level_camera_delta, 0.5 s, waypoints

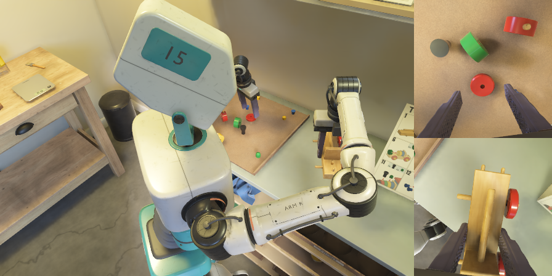R 304 783 667, 0 100 0, 98 0 -17, 52. L 88 927 1083, 15 98 10, -56 0 83, 74. Base. Camera 987, -8 70 71, 99 12 0

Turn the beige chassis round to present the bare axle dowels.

R500499500500574500490 L501500499500500500500 B500500500
